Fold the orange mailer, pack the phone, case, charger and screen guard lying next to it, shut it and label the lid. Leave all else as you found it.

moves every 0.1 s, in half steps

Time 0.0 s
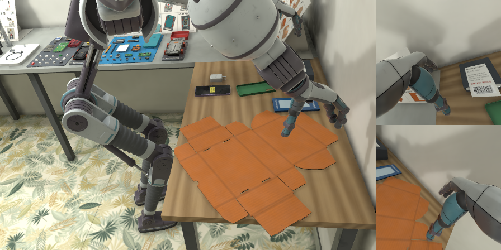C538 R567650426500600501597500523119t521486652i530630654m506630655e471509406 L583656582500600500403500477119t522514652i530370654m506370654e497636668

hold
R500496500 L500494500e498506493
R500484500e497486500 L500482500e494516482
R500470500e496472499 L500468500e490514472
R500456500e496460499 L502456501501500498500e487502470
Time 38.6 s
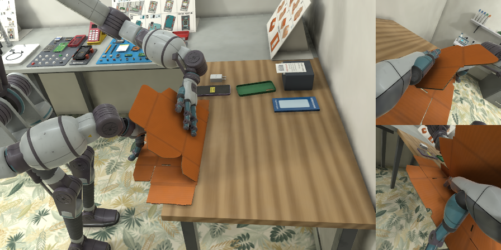C538 R450700471513599506588486546119t522455630i529660631m506662630e317654411 L461685493427556461451497587038t573372592i537322619m506305620e402631604

Rm500476511 Lm501506508
Rm500475511 L501504498t498499500m501507509
Ri500499500 L504502501m501508509
L522490508503502503500m501507508
L542474518505502507500t500501500m501508509
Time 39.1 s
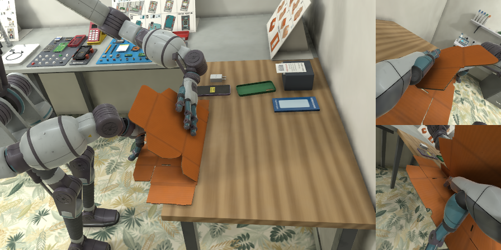C538 R450700471513599506588486546119t522455630i529659630m506662631e317654411 L462684494427556460451497587036t573372592i537322619m507309624e403631604

Rt498503502i501500500m500474511 L564466521506498511500t501500500m500508509
L572470518508496512500t499500500m499506506
L578478514508494515500m499502502
Rm500474511 L582482515508494515500m499496496
L590486525508494512500m499494494e561460460
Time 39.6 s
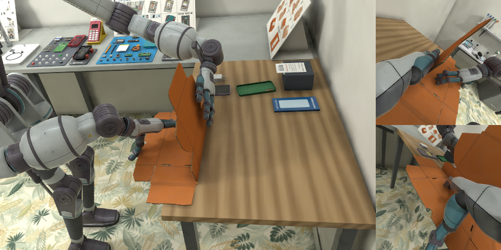C538 R450700471513599506588486546119t522455630i530659630m506661631e317654412 L479676499423550460448487585033t572372592i537322619m507315631e415624597

Rm500473511 L595488534508496507500t499499500e565454459
L596490551507498501500e564450460
L585490563505502497500t501500500m500499499
L560486581505504491500
L534480595505508485500t502501500
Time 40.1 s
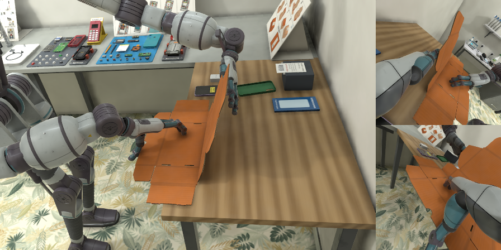C538 R451700471513599506588486546119t522455630i530659630m506661631e317654412 L500673512422550462448483583035t573372592i537322619m506310626e428613589

L515478608503510481500t499500500
Rm499473511 L511474610502510483500t500501500e493474563
L509478609502510483500t499500500e493472563
Rt498503502 L504480602502510483500
Rm500473510 L477500575500514473500
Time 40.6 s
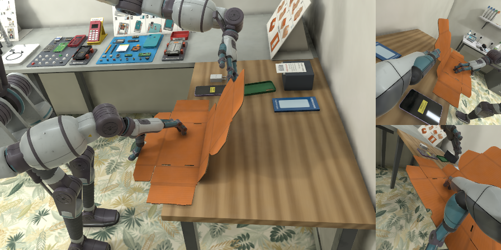C538 R451700471513599506588486546119t521455630i530659630m506661631e317654412 L503667540429563469452489587035t572372592i537322619m506310626e426607605

R495522493 L444522549499518465500
R495492490m500472510 L424534532499520459500
R499460486490498521500 L421532530497520458500
R509450471484486531500t499501500m500479507 L421532527495520456500e412512583
R522454456480470535500t501498499m500498501 L418536524494520458500e408508579
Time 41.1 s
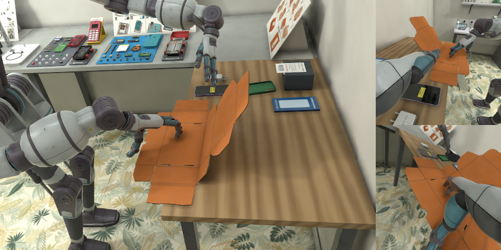C538 R450693468505600502587495549119t520458631i530659630m506635641e323654408 L487675550451585478467505594035t572372592i537322619m506310626e406612627

R539468443484456528500m500518495 L412540516494518458500e400508575
R545490439490446518500t502498499m500522493 L403548506493514459500e392512570
R549496437495442509500t501499499m500519492e596452432 L397544490492508461500
R551496441499442504500e590454448 L399542479489504464500
R554502456502442504500e591460468 L397546469488502468500
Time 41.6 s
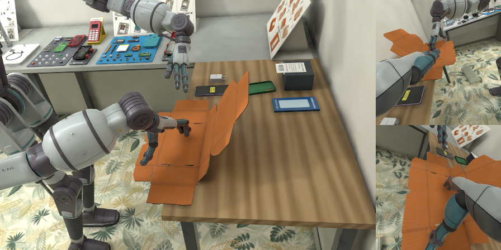C538 R460689453495599491556510582119t521456630i530659630m506659632e350643389 L464685550482596478482519596035t572372592i537322619m506310626e381613644

R559506472502442504500e596466488 L401546467489500470500
R561512487500446503500 L404544461491498474500
R554520499500454503500 L406542453491496479500
R533528502500472500500 L411536444493494486500
R513530501500488500500 L418530436495494490500
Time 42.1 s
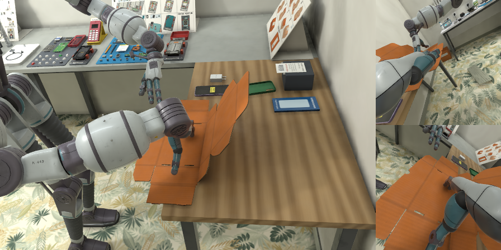C538 R474692450498599490518510598119t521456630i530659630m506660632e371636390 L441695539503596471485529595035t572372592i537322619m506310626e360616650

R500534500 L421526429497492495500
R497536500 L422526425498490499500
R496534502 L428530424497490500500
L435536428497492500500
R496526502m499500504 L454558437497494500500
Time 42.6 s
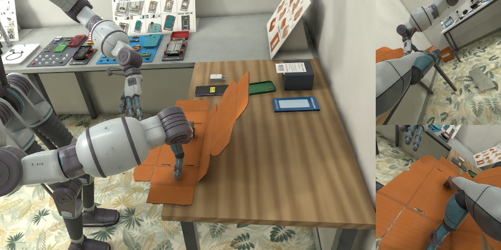C538 R474695450500600496517504598119t521456630i530660630m506661628e369637391 L422703521507595470478531593035t572372592i537322619m506310626e351623645

Rm499500505 L478578446
L495594454
Rm499499505 L513590458
Rm499499505 L531562461
L548530463
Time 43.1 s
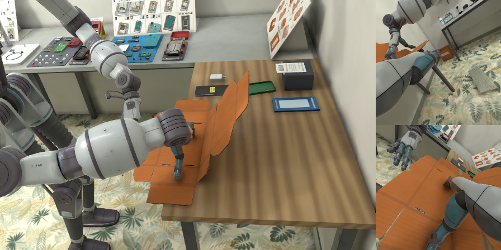C538 R474696450501600497517503599119t521456630i530660630m506661630e369638391 L421723509507595469477532592035t572372592i537322619m506310626e351636632

Rm499499505 L558508463
L557502465
Rm499498505 L538500477
Rm498498505 L518500492
hold
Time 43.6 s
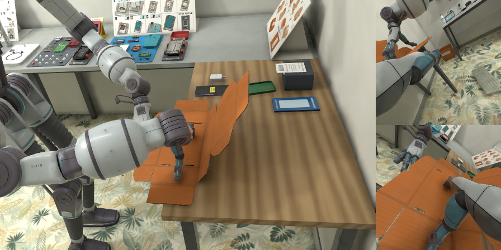C538 R474696450501600498517502599119t521456630i530660630m507661631e369638391 L431724502507595470477531592035t572372592i537322619m506310626e358640624

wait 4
L504502501
hold
L504502501
Rm498498504
hold
hold
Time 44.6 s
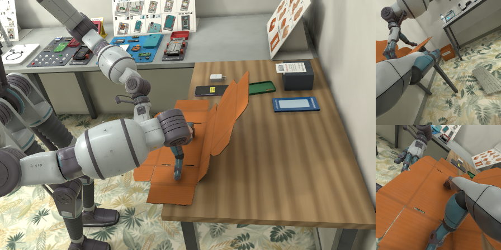C538 R474695450501600498517502599119t521456630i530660630m506661631e369638391 L432724502508595469477531592035t572372592i537322619m506310626e358640624

L500474503
L499446504
L502428507
L505430504502502501500m500499499
Rm499496505 L517430504502504501500
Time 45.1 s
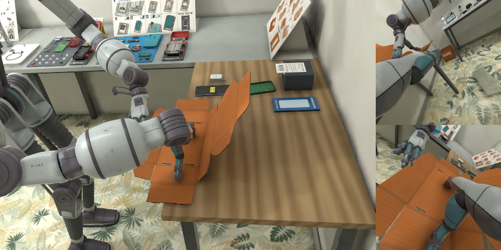C538 R474696450501600497517502599119t521456630i530660630m505663630e369638391 L431712503507595470478530593035t572372592i537322619m507312628e358637629

L528432501503506503500
Rm500493505 L543440503504510501500m498498497
L555448500504514501500
Rm500492506 L565458501506518502500m497498497
Rm500492506 L571466501506518502500m497497496
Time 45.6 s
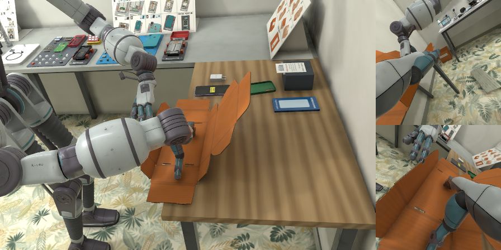C538 R475696450501600497517503599119t521456630i530660630m505663630e369638391 L441698504505597475488526596034t572372592i537322619m508312628e370633629

Rm500491506 L574476500507516504500
L574486498507514504500m496496495
Rm501490507 L568496495507508504500m495496495
L559506496509502502500m494496495
Rm501490507 L552514495509498502500m493497496
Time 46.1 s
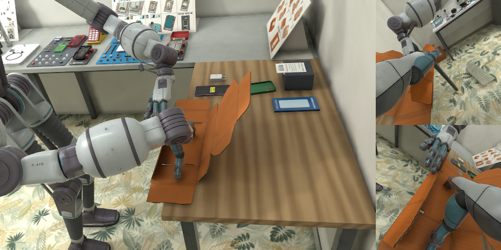C538 R475695451501600497517503599119t521456630i530660630m505662630e369638391 L456695504501598482499518598035t572372592i537322619m510310625e386631622

L549516495509498502500m492498497
Rm501489507 L535512496
Lm491499499
Rm501488508 Lm490502503
Lm489503504
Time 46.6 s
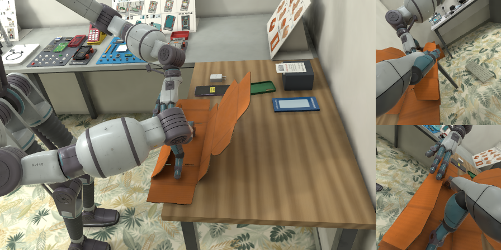C538 R474695451501600497517503598119t521456630i530660630m505662630e369638391 L462697503501599484501516599037t572372592i537322619m509306620e391631618

Lm489502503
Rm502487508 L492498503502492501500m489503504
L461486506499492502500m488504504
L431480509497494503500m491506506
Rm501486509 L416486512m495505505
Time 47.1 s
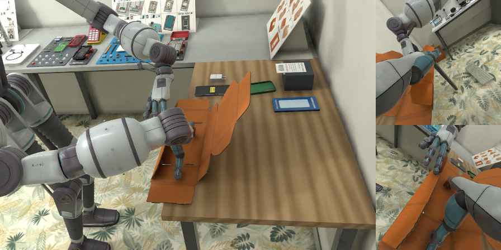C538 R475696451501600497517503598119t521456630i530660630m506662630e369638391 L452693504501598482499518598035t572372592i537322619m499310625e385630623

L412492513m496504503
Rm501486509 L413494512m501502502
Rm501486509 L432492508m507499500
L465496504m509498499
R495524496m501485509 L492500501499500502500m507498499
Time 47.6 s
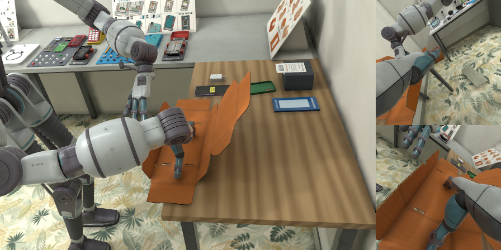C538 R475695451501600497517503598119t521456630i530660630m505662631e369638391 L436691507501598482498518598035t572372592i537322619m504311627e375629632

hold
hold
R494494498t500502502i500498502m501490507 L512480510503502500500
R491462498483504507500t500506504i500495505m500491507 L520460520506506500500
R493438486489508506500t500508509i500492508m501491508 L525444527507508501500
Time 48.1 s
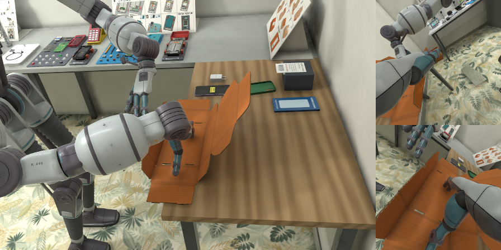C538 R474690450499600493519507598119t521459633i530656634m506653638e369637390 L439686509501599484501516599035t572372592i537322619m506310626e376627634

R494430473498512506500t500511509i500490509m500494506 L523446522507508501500
R490438454508516507500t500511509i500489509m500492507 L530456518509506502500
R489450443518522507500t500510507i500489509m500490508 L540466508507506504500
R490466441525528508500i500489508m500489508 L552480498506504505500
R493476447528532508500t500504502i500488507m500489507 L559494490505502504500
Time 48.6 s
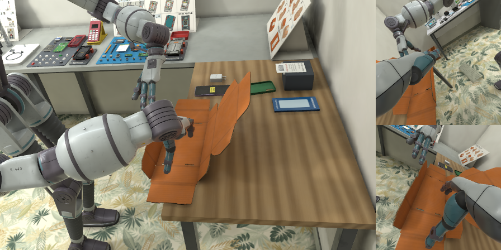C538 R471677439493600507536496593119t521474645i530640648m506640649e364633382 L448677512498599490505510599035t572372592i537322619m506310626e386622633

R494486458528534508500t500503501i500488507m500489506 L560502483505502504500
R495490464528534508500t500503502i500489506m500489504 L560504483
R495494466529534509500t500506503i500489503m500489502 L561504481503500503500
R495496466530534508500t500508505i500489502m500489501e453522512 L560504483505500504500
R496498468529534506500t500509504i500491500m500490500 L560504480
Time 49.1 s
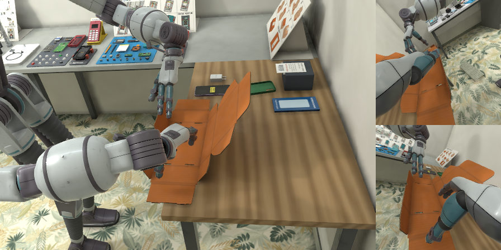C538 R470673431493594534562478575119t521482650i530621655m506622654e352637381 L464677508495600493506508600035t572372592i537322619m506310626e398623622

R496500470529532506500t500510504i500491500m500490500 L561508481503500503500
R501500472528532508500t500511503i500496500m500495500 L557518483503500503500
R505502473528532508500t500512502i500495500m499495500 L550528485
R511506472528534508500t500512500i500496500m499496500 L533546489502500501500
R512508474529534506500 L521556494503500500500
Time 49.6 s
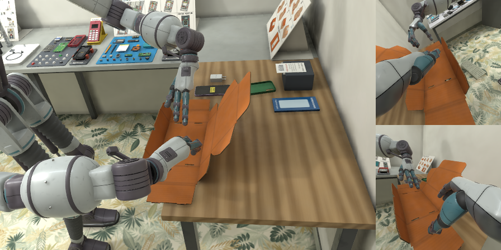C538 R472673425500582557582468547091t521500654i530612655m505612654e342642386 L476684504492600494506506600035t572372592i537322619m506310626e406624611

R517508475529534506500t500499499m500498500 L507564498
R520510477529534506500t501500500 L503562500
R527514478528534508500t500504500 L497556500e494512489
R530518481528532508500t500508500i500496500m500498500 L500544500
R534518479526532507500t500501500i500499500m501500500 L502532501
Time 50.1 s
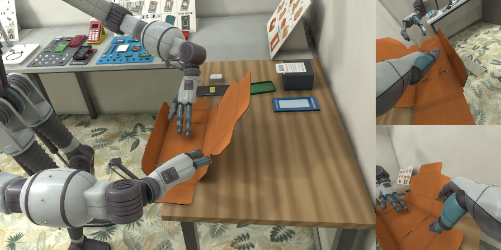C538 R479675419514566574593466513084t521505653i530609655m506610654e339647395 L477697504493600495506505600035t572372592i537322619m506310626e405627607

R537520482526534507500t500501500 L500524500
R540526484526534507500i500502500m500501500 L498520499
R543534490526532507500 L498520499
R543546503517522504500 L499522502m500501500
R537556516509512502500 L497522500m500501501
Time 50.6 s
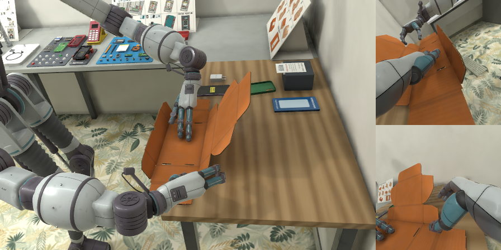C538 R490682417529551581594471484085t521505653i530611655m506611654e342653407 L477702504493600494506507600037t572372592i537322619m507307622e404629605

R524542515 L498518499
R510520506500502500500 Lm499504505
hold
Li500501501m499506507
R500500500 Lm499507508
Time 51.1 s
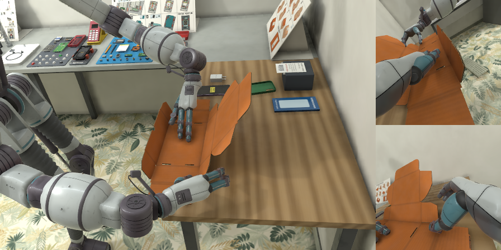C538 R492686418531551581594471482085t521505653i530611655m506611654e345654410 L477703504493599492506508599037t572372592i537323619m507307621e404630605

Lm499508509
R502500504
R505502528 Lm499508509
R507502553 Lm499508509
R508502570 Lm499508509
R508502570 Lm499508510
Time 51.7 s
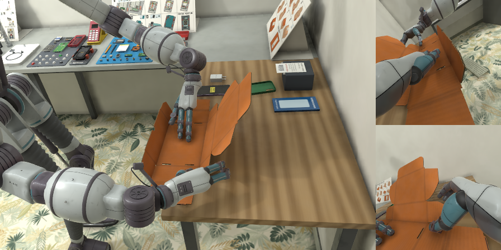C538 R493686427531551580594471482085t521505653i530611655m506611654e344655414 L477702503493599491506509599036t572372592i537323620m506308622e403630605

R503502566 Lm499509510
R494504556 Lm499510511
R483502538 Lm499511512
R475502526 Lm499511512
R470500513 Lm499512513
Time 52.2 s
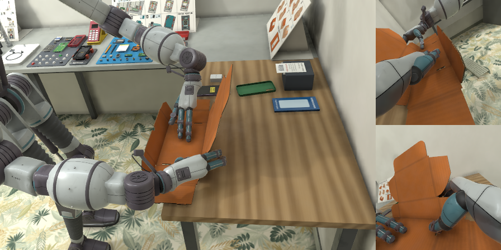C538 R491687439531551580594471482086t521505653i529611655m506611654e340657419 L477702503493599491506509599036t572372592i537323620m506308623e403630605

R468502512
R470500511i501500500 Lm499512513
R470500511 Lm499512513
R470500511 Lm499513513
R471502512 Lm499513513
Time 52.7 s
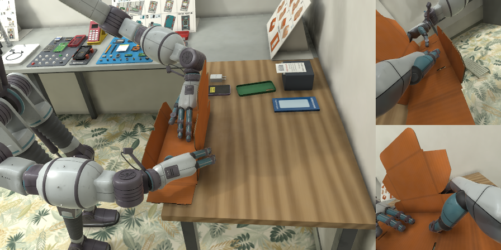C538 R482687442531551580594471482086t521505653i530611655m506611654e331658421 L477702503494599491506510599035t572372592i537323620m506309624e403630605

R482500508 Lm499513513
hold
Lm499512513
hold
Lm499513513
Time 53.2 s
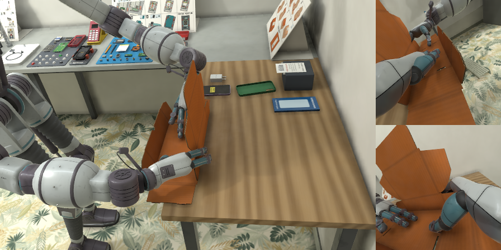C538 R480687443531550581594471482086t521505653i530611655m506611654e329658421 L477702503494599491506510599035t572372592i537323620m507310625e403630605

R504504501 Lm498512513
R509508502
R511514502 Lm499512512
R507522501i500499500 Lm499511511
R503526500t497500500
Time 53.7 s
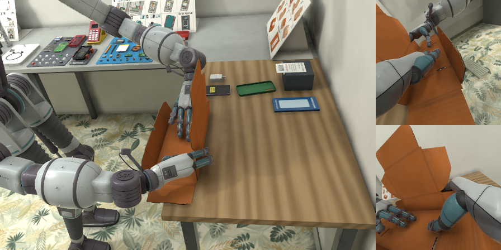C538 R481688443530550581594472482085t527505653i530611655m506611654e331658421 L477702503494599490506510599035t572372592i537323620m506310626e403630605

R500530503t493499500i499499500 Lm499512511
R502530504t490498499i499500500 Lm499512512
Rt486497499 Lm500513512
hold
Rt482494499
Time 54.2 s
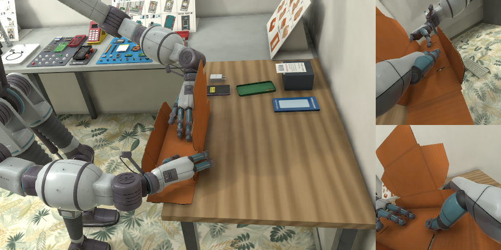C538 R481690442529551581595473483083t533508653i530612654m506611654e332658420 L476702503494599490506510599035t572372592i537323620m505310625e403630605

Rt480494499 Lm501513513
Rt478493499 L502508504m501514514
Rt476493499 L502494504
Rt474492498 L503478505
Rt472492497 L503462505
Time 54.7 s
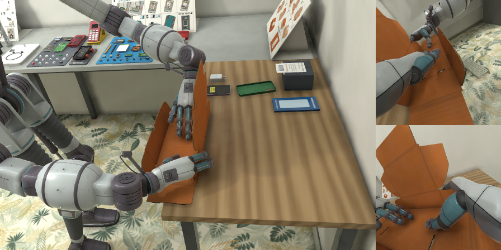C538 R481690442528550582595474483083t532508654i530611654m506611654e332658420 L476699504493599492506508600031t572372592i537323620m506318633e404629606

Rt470492496 L503450503
Rt468492496i500499501 L503430500m501504504
Rt466492496 L502412504502498504500m500491492
Rt465492495 L495410515502490513500m500489489
L486420528503482524500m500489489e508468536
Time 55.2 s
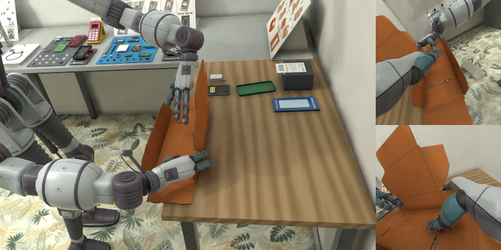C538 R481689442528550582595475482084t528506654i529611655m506611654e332658420 L475680506489599495501505600033t572372592i537323620m506315630e406624612

Rt477495497i500502500m500499500 L481440537504476532500m500494494
Rt489504500i500498500m500497500 L480454541504474535500
Rt493512500i500493500m500495500 L475468542504472538500
Rt492513500i500492500 L476472543504472538500
Rt490509500m500496500 L476472546504472538500
